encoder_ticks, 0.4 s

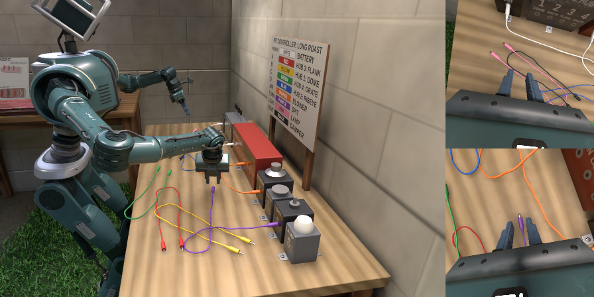R joints 65 56 -76 92 95 -66 -51, 491 -240 48, 7 40 -91, 99 -17 0, 26. L joints 30 65 -27 125 58 -89 43, 437 313 136, 41 0 -91, 0 -100 0, 26. Torso joints 402. Base. Camera 367 -1172 579, 15 90 -40, 99 -16 1
2784,2691,1178,3092,3126,1293,1468,26,2390,2784,1740,3475,2709,1032,2540,26,402,0,0,2048

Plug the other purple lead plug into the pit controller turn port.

2752,2681,1172,3073,3110,1327,1459,26,2390,2785,1740,3475,2709,1033,2540,26,402,0,0,2048
